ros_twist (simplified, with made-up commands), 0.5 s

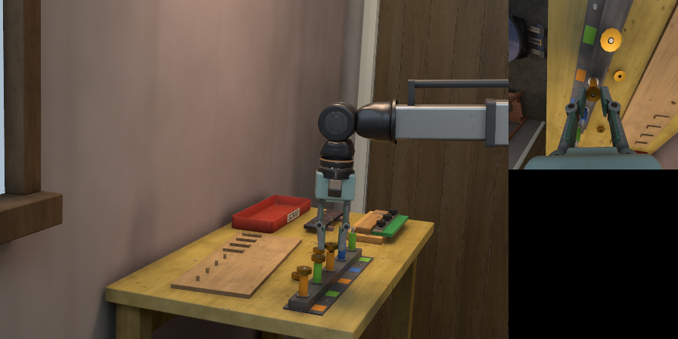R 778 87 854, 0 0 -100, 95 30 0, 24. Camera 415 1450 1220, 36 -92 -17, -93 -37 4

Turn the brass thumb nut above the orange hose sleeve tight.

twist: {linear: {x: 0.000, y: 0.000, z: 0.002}, angular: {x: 0.00, y: 0.00, z: -2.09}}
gripper: {position: 0.013}
